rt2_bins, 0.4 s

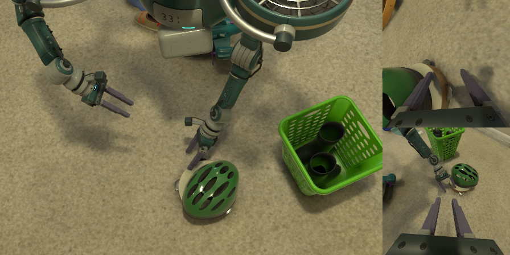R 290 -138 339, -3 65 -76, 100 0 -4, 28. L 310 42 47, 50 -38 -77, -86 -31 -40, 72. Camera 726 217 1344, -38 -14 -92, -23 97 -5

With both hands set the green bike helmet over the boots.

0 128 128 128 128 128 128 164 136 134 137 128 128 128 31
